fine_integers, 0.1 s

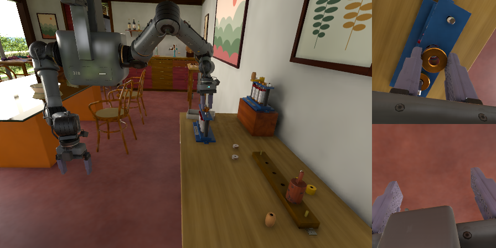R 461 42 783, 0 0 -100, 0 -100 0, 94. L 150 623 980, 17 5 -98, 27 -96 0, 33. Base. Camera 1138 466 1303, -92 4 -40, 3 100 4
46116,4204,78349,-31415,2,-4,9400,15029,62304,97957,-30764,-4175,-2686,3250,0,0,0

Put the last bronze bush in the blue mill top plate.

46118,4218,78351,-31414,2,-3,9400,14964,62380,97757,-30764,-4181,-2678,2079,-1,15,-1
